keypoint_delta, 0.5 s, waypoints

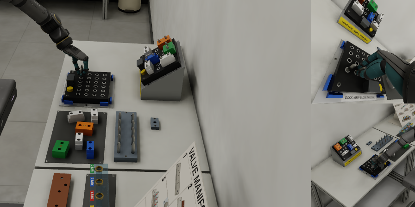R -222 827 1446, 6 100 -1, 92 -6 -38, 3, tips 12 31 105, 18 46 106, 3 45 105. Base. Camera 880, 4 55 84, 100 -8 0

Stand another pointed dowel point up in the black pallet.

R500493500496501502504501498t500497500i500503500m500502500 B500500500
